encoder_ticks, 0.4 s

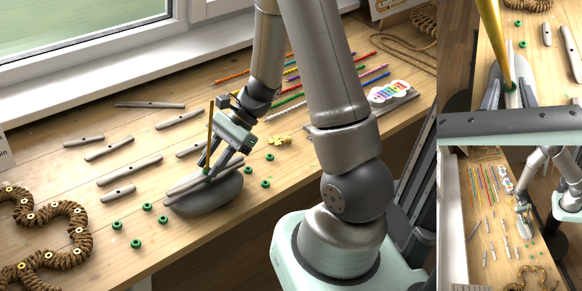R joints 71 35 -16 132 63 57 13, 203 -305 848, 62 29 -73, 42 -91 0, 32. Torso joints 503. Base. Camera 449 481 1617, -24 -72 -65, -96 26 7
2859,2441,1860,3548,2766,2700,2195,32,503,0,0,2048

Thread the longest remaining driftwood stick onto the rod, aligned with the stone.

2889,2431,1824,3501,2722,2748,2238,37,503,0,0,2048
